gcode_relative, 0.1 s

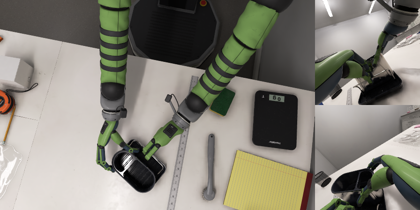R 907 -42 103, 52 61 -60, 76 -65 0, 87, tips 16 -4 144, 24 98 144, 6 97 144. L 870 36 77, 56 -31 -77, -67 38 -64, 0, tips 15 -35 146, 24 -49 144, 6 -50 144. Camera 883 56 1029, -19 -3 -98, -20 98 1

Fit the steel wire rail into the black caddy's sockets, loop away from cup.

T1 G91 G1 X0.0 Y0.0 Z0.0 A0.0 B0.0 C0.0 S71.8
